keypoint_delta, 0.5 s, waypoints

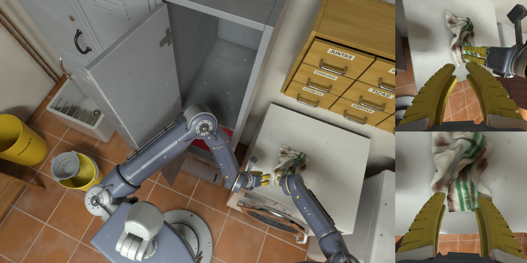R 452 1317 298, 26 92 31, 90 -11 -42, 68. L 309 1247 290, 70 68 22, 71 -59 -39, 22. Camera 2229, -1 92 39, 100 1 0

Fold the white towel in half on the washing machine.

R506508506459520482535497450 L500501500497500502504495498
